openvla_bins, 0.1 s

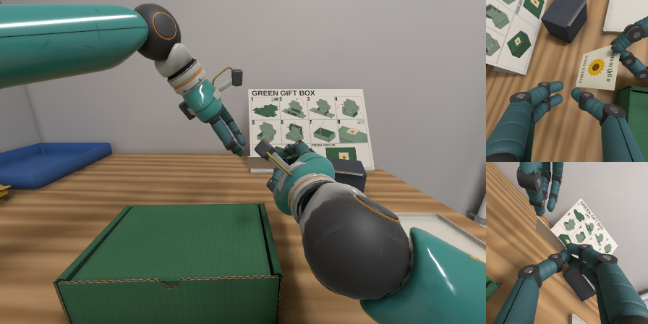R 76 2 390, -3 -26 97, 64 -74 -18, 0, tips 0 -3 144, 12 6 146, -12 7 146. L -13 -34 448, 49 66 57, 19 56 -81, 11, tips 0 15 146, 12 -14 146, -12 -14 146. Base. Head 0 18. Camera 259, 0 -95 -31

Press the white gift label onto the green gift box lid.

128 128 128 128 128 128 0 128 128 128 128 128 128 128 128 128 128 128 128 128 128 128 23 128 128 128 128 128 128 128 128 128 112 137 129 128 128
